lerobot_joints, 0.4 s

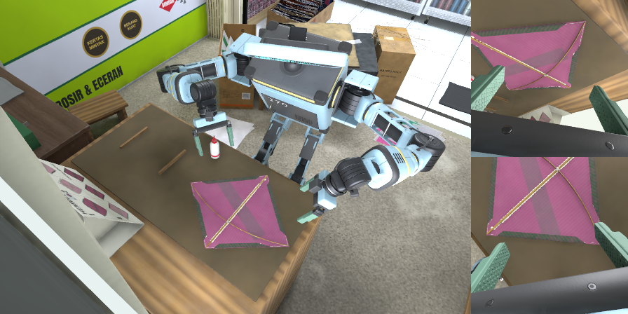R joints 119 42 -64 114 -94 82 16, 524 -102 193, 30 43 -85, 82 -57 0, 110. L joints 137 58 -89 94 -66 76 -33, 577 265 194, 18 -47 -87, 94 35 0, 109. Torso joints 289. Base. Camera 1151 362 1034, -56 -34 -75, -53 85 1
{"right_j1.pos": 118.8, "right_j2.pos": 41.9, "right_j3.pos": -63.8, "right_j4.pos": 114.5, "right_j5.pos": -93.7, "right_j6.pos": 81.5, "right_j7.pos": 16.1, "right_grip.pos": 100, "left_j1.pos": 136.9, "left_j2.pos": 57.8, "left_j3.pos": -88.6, "left_j4.pos": 93.6, "left_j5.pos": -66.4, "left_j6.pos": 76.1, "left_j7.pos": -33.4, "left_grip.pos": 99, "t1.pos": 289.4, "forward.pos": 0.0, "left.pos": 0.0, "turn_left.pos": 0.0}

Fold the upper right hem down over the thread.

{"done": true}
